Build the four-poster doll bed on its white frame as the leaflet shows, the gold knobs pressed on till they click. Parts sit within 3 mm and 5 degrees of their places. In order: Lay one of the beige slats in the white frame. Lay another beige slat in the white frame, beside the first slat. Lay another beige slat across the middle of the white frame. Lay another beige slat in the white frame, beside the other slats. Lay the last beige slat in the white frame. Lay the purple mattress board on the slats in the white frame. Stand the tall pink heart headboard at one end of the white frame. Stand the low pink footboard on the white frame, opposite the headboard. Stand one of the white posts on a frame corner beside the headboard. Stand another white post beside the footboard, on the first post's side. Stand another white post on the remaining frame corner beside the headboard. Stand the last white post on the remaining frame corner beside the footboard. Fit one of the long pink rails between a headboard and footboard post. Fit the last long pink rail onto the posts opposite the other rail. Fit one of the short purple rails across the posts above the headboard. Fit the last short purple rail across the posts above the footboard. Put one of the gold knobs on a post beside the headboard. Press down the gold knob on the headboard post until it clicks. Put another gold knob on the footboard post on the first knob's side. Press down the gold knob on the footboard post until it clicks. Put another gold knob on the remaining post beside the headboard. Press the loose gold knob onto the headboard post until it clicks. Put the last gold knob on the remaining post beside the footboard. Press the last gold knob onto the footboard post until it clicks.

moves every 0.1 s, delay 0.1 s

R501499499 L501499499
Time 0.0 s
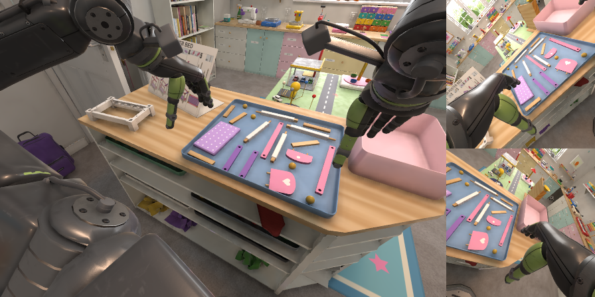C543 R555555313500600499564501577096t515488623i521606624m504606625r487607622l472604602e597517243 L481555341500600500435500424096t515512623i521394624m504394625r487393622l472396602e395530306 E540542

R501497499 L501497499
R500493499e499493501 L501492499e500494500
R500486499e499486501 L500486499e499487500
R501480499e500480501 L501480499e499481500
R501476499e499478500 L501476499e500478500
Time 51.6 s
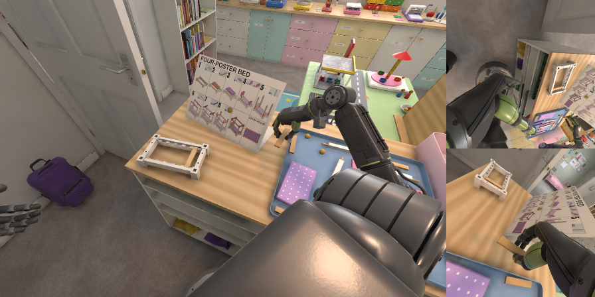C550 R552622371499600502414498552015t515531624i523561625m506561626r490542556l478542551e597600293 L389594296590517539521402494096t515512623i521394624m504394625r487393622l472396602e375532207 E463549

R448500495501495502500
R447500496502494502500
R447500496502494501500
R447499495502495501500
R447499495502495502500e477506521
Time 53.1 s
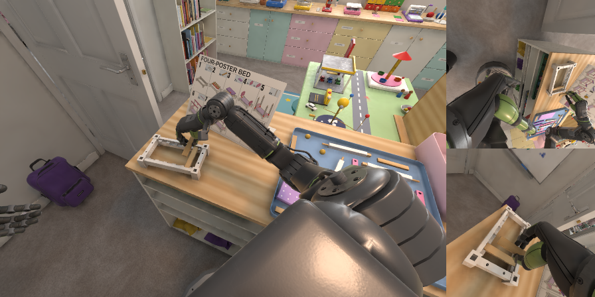C550 R464628365492599507404490525015t514530624i523561625m506561625r490543556l478542551e551610321 L389594295590517539521402494096t515512623i521394624m504394625r487393622l472396602e376531207 E463549

R485524498
R495519499
R501510500
R501503499500499500500
hold
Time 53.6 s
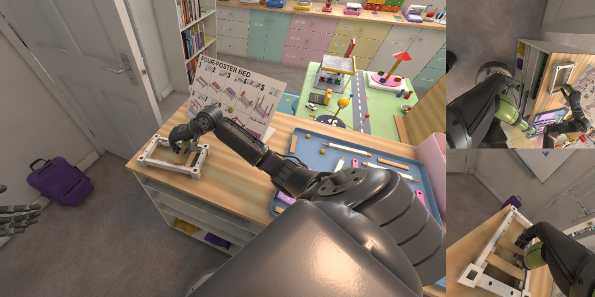C550 R459637365491599508404490524015t514530624i523561625m506561625r490543556l478542551e547612318 L389594295590517539521402494096t515512623i521394624m504394625r487393622l472396602e376531207 E463549

R501499500
hold
R500501500500501500500
R500503500499502500500
R500504500
R500502500
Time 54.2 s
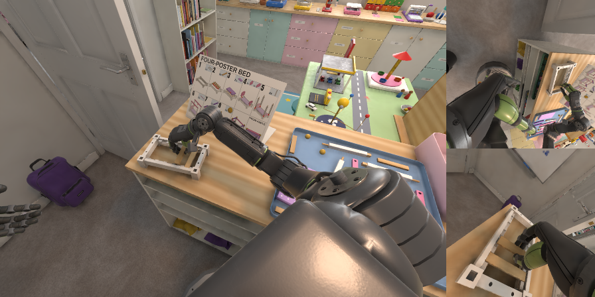C550 R459638365492599507404490525015t514530624i523561625m506561625r490543556l478542551e547613318 L389594295590517539521402494096t515512623i521394624m504394625r487393622l472396602e376531207 E463549

R500501499
R501501498
R501501498498500501500
R501502500495500502500
R501503501
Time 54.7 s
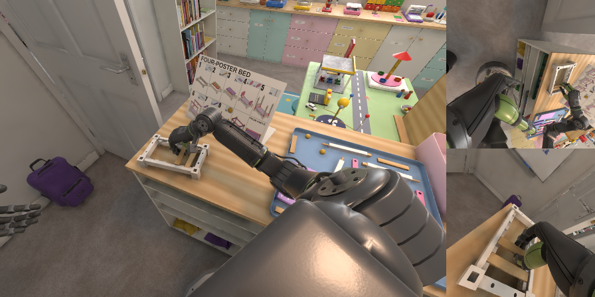C550 R459639365491599505404490526015t514531624i523561625m506561625r490543556l478542551e547613318 L389594295590517539521402494096t515512623i521394624m504394625r487393622l472396602e376531207 E463549

R502503500
R503502499
R503501499500500499500
R501500500499500495500
R499501501498500492500
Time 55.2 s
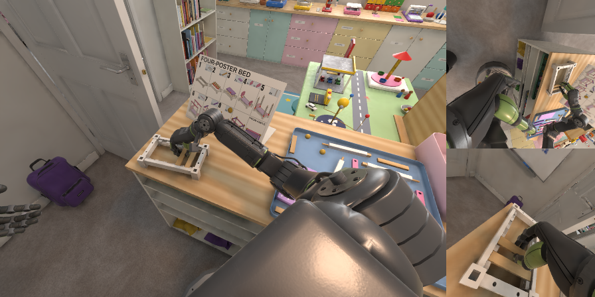C550 R459641365491600502404490526015t514531624i523561625m506561625r490543556l478542551e547613318 L389594295590517539521402494096t515512623i521394624m504394625r487393622l472396602e376531207 E463549

R499503500498500493500
R499503499499500496500
R500501499
hold
hold
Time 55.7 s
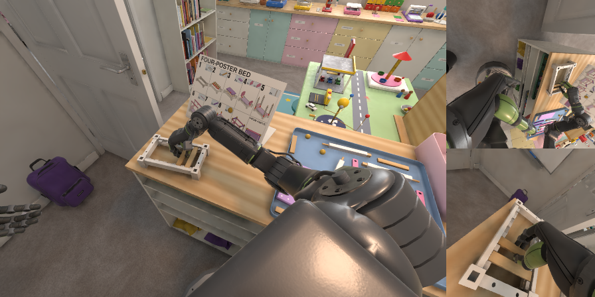C550 R459643365500600499403500526015t514531624i523561625m506561625r490543556l478542551e543611320 L389594295590517539521402494096t515512623i521394624m504394625r487393622l472396602e376531207 E463549

hold
Rt502512497
hold
R501500500
R502500500
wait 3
Rt501506498i500497499m500497499
Rt499500500i500499500m500499500
Rt500498500i500502500m500502500
Rt500496500i500504500m500504500
hold
R501499500
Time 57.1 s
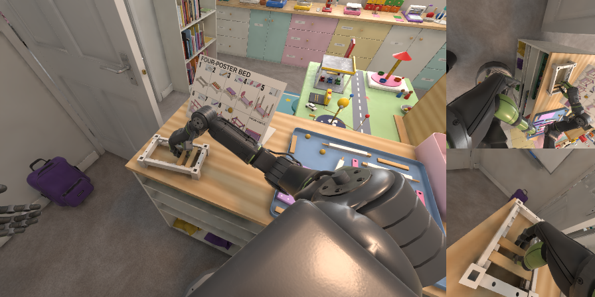C550 R459643365500600500403500526019t514529624i523563625m506563625r490543556l478542551e543611320 L389594295590517539521402494096t515512623i521394624m504394625r487393622l472396602e376531207 E463549

hold
Rt500496501
R501497500
R501494500t500496501
R502491499t500484500i500512500m500512500r500500503l500499501
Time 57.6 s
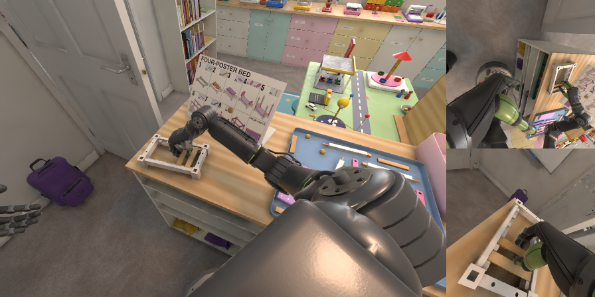C550 R459642365500600500403500526023t514527625i524565625m506565625r490543556l478542551e543611320 L389594295590517539521402494096t515512623i521394624m504394625r487393622l472396602e376531207 E463549

R503489499t501480499i500514500m500514500r500497506l501498505
R507483500t501479499r500498504l500498504
R514474501500501500500t501494499r500498506l501498506
R526471502500502500500t500503500r500499505
R538474503499504500500t500507501l501499504
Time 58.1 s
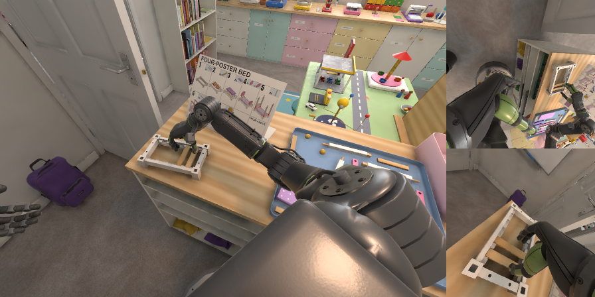C550 R463633366500600500404500527056t515508624i524579625m506579625r490541563l478539556e546609322 L389594295590517539521402494096t515512623i521394624m504394625r487393622l472396602e376531206 E463549

R546481504499506500500
R550488504499508499500e535497493
R551492504499510499500t500501500
R550494504499511499500
R551494504499512499500
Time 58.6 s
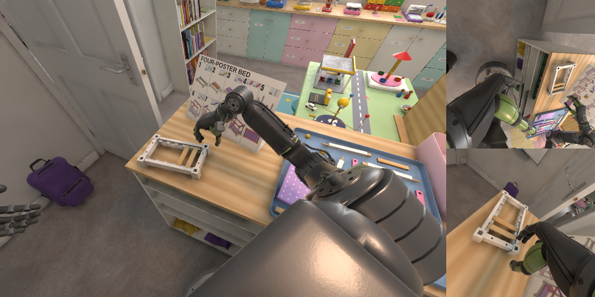C550 R489625368501600499409501541050t515514625i524579625m506579625r490540566l479539559e564607320 L389594295590517539521402494096t515512623i521394624m504394625r487393622l472396602e376532207 E463549

R551494504499512499500
R551494504499511499500e531493484
R550495504499511498500
R550495504499512498500
R550494504499512499500
